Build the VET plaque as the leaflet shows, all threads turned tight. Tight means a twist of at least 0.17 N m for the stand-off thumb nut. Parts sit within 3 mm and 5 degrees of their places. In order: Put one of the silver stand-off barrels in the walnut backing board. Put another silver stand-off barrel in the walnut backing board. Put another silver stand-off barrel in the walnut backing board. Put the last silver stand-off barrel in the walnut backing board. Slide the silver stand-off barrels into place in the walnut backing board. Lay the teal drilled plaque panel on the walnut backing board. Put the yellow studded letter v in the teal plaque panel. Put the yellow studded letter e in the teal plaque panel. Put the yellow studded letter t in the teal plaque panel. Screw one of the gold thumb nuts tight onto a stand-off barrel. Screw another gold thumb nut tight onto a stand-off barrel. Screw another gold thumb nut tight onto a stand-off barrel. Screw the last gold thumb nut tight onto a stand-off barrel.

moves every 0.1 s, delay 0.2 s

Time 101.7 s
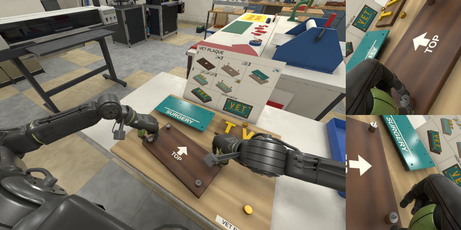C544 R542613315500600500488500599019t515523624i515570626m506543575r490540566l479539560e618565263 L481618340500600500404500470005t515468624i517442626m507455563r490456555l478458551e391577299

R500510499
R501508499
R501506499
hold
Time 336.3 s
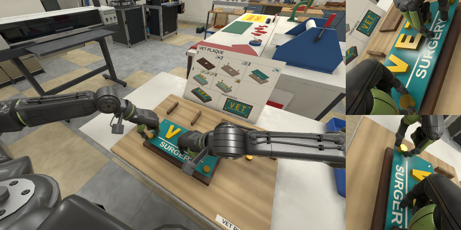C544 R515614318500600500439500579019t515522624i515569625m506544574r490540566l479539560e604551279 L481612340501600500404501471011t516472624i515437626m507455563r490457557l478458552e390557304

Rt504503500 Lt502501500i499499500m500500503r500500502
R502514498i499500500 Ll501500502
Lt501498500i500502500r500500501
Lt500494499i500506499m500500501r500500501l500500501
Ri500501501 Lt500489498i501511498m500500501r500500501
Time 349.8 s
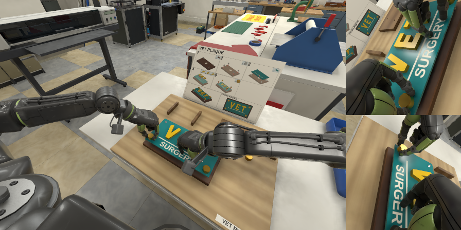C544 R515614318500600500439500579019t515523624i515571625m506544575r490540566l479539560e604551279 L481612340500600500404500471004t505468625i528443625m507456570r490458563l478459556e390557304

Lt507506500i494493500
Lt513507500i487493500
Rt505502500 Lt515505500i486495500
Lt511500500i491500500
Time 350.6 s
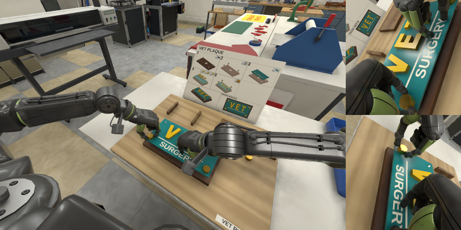C544 R515614318500600500439500579020t515523624i515570625m506544575r490540566l479539560e604551279 L481612340500600500404501471012t518472624i516436625m507456570r490458563l478459556e390557304

Lt497490498i503511497
Lt496489497i504511496
Lt495488497i505512496
Ri499503500 Lt495487497i505512496
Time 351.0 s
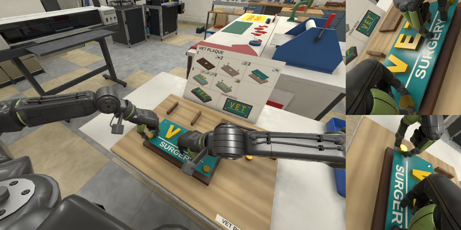C544 R515614318500600500439500579020t515523624i515571625m506544575r490540566l479539560e604551279 L481612340501600500404501471010t517471624i516438626m507456570r490458563l478459556e389557305

Lt496486498i504512497
Lt496485498i502512497
Li500512497
Rt505502501 Lt499486497i499511497
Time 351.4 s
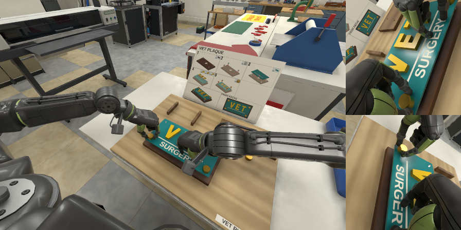C544 R515614318500600500439500579020t515523624i515571625m506544575r490540566l479539560e604551279 L481612340500600500404500471007t510470625i524441625m507456570r490458563l478459556e389557304

Ri499502501 Lt495498499i504500500
Lt494500499i505497500
Lt496501499i503495500
Lt503505499i497493500
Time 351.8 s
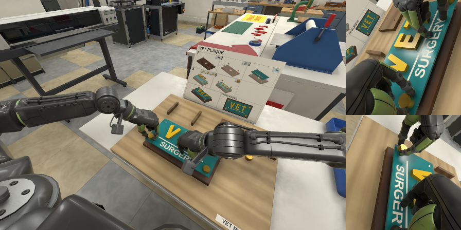C544 R515614318500600500439500579019t515523624i515571625m506544575r490540566l479539560e604551279 L481612340500600500404500471004t504468625i529443625m507456570r490458563l478459556e390557304

Lt511507500i490492500
Lt515506500i485494500
Lt513502500i489498500
Ri500503500 Lt507496499i495504499
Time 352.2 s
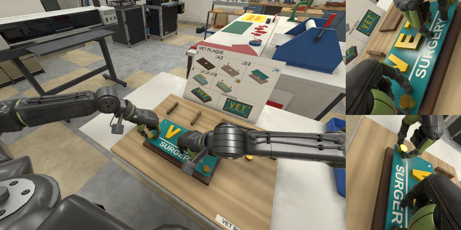C544 R515614318500600500439500579019t515523625i515571625m506544574r490540566l479539560e604551279 L481612340500600500404501471013t509473624i524435625m507456570r490458563l478459556e390557304

Rt506502500 Lt502490499i499510499
Lt500487498i501513498
Lt498489498
Lt497490498i502512497
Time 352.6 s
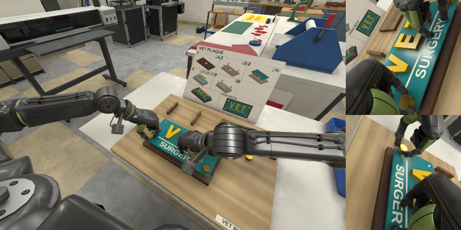C544 R515614318500600500439500579019t515523624i515571625m506544575r490540566l479539560e604551279 L481612340500600500404501471011t518472624i515436626m507456570r490458563l478459556e390557304

Rt505502501i499502501 Lt496489497i503512496
Lt496488497i505512496
Lt495487497i505512496
Lt495487498i505512497
Lt496486498i503512497
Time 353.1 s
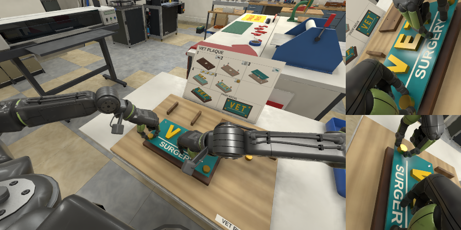C544 R515614318500600500439500579019t515523625i515571626m506544574r490540566l479539560e603551279 L481612340500600500404501471010t515471624i518438626m507456570r490458563l478459556e389557305

Lt497485497i502512497
Lt499485497i500511497
Lt495496499i503501500
Rt505501500 Lt494499499i504497500
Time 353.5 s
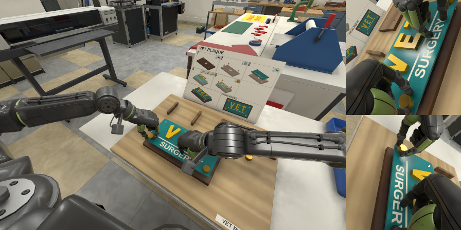C544 R515614318500600500439500579019t515523625i515571626m506544574r490540566l479539560e604551279 L481612340500600500404500471005t508469625i526442625m507456570r490458563l478459556e389557304

Lt495500499i504496500
Lt500503499i499494500
Lt508506500i493493500
Rt505502500 Lt514507500i486493500
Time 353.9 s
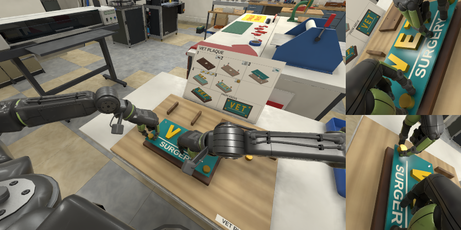C544 R515614318500600500439500579020t515523625i515570626m506544574r490540566l479539560e604551279 L481612340500600500404501471005t501468624i531441625m507456570r490458563l478459556e390557304

Lt515505500i487496500
Lt509499500i492502500
Lt504492499i498508499
Lt501487498i501513498
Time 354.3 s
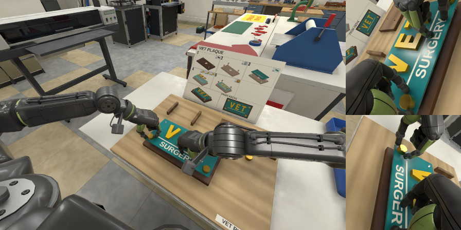C544 R515614318500600500439500579020t515522624i515570626m506544574r490540566l479539560e604551279 L481612340500600500404501471016t514475624i518433625m507456570r490458563l478459556e390557304

Lt498489498i502512498
Li502512497
Lt497489498
Lt496489497i503511496
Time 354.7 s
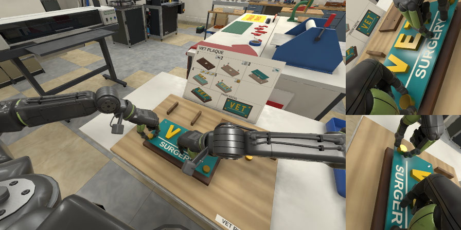C544 R515614318500600500439500579020t515522624i515570626m506544574r490540566l479539560e604551279 L481612340500600500404501471010t518471624i516437626m507456570r490458563l478459556e389557304

Ri500503500 Lt495488497i504512496
Lt495487497i505512497
Lt495486497i504513497
Lt497485498i503513497
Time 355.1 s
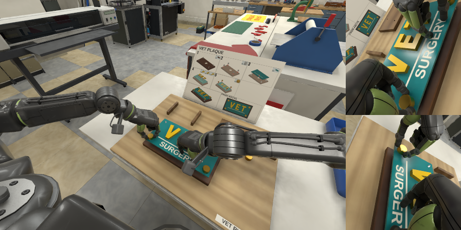C544 R515614318500600500439500579020t515523624i515571625m506544574r490540566l479539560e604551279 L481612340500600500404501471010t514471624i519438626m507456570r490458563l478459556e389557305

Ri499502500 Lt498485498
Lt495495500i503502500
Lt494498499i504498500
Rt505502501 Lt494500499i505497500
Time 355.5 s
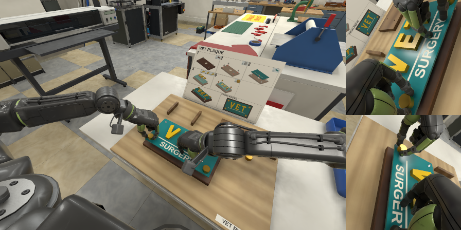C544 R515614318500600500439500579020t515523624i515571625m506544575r490540566l479539560e604551279 L481612340500600500404500471005t507469625i526443626m507456570r490458563l478459556e389557304

Ri499502501 Lt498501499i502496500
Lt505505500i495493500
Lt512507500i488493500
Lt515506500i485495500
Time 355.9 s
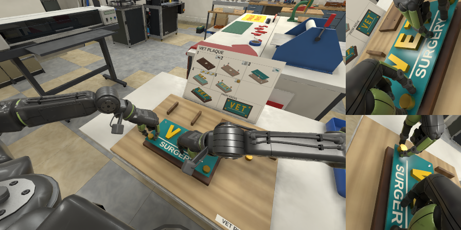C544 R515614318500600500439500579020t515523624i515571625m506544575r490540566l479539560e604551279 L481612340500600500404501471006t501469624i531440626m507456570r490458563l478459556e390557304

Lt512501499i490499499
Lt506495499i496505499
Lt502489498i500511498
Lt500488498i501513498
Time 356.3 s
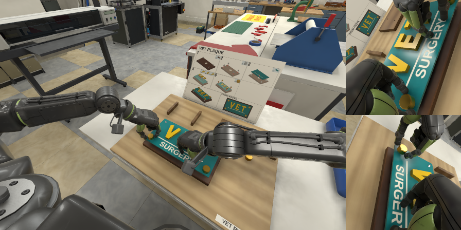C544 R515614318500600500439500579019t515523624i515571625m506544574r490540566l479539560e604551279 L481612340500600500404501471015t516475624i516434626m507456570r490458563l478459556e390557304

Lt498490498
Lt497490498i503511497
Ri500502500 Lt497489498i504511497
Lt496488497i505512496
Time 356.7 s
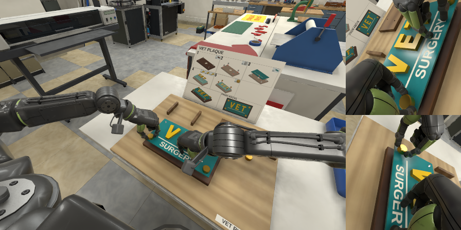C544 R515614318500600500439500579019t515523624i515571625m506544574r490540566l479539560e603551279 L481612340501600500404501471010t517471624i515437626m507456570r490458563l478459556e389557305

Lt495487497i504512496
Ri500501501 Lt495486497i503512496
Lt496486498i502512497
Lt498485498i502512497
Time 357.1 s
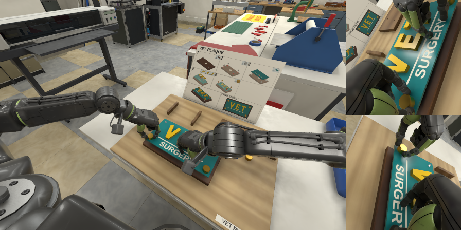C544 R515614318500600500439501579019t515523624i515571625m506544574r490540566l479539560e603551279 L481612340500600500404500471009t513471624i521439626m507456570r490458563l478459556e389557304

Rt504502500 Li500512497
Lt495497499i504501500
Lt494500499i505497500
Lt495501499i503496500
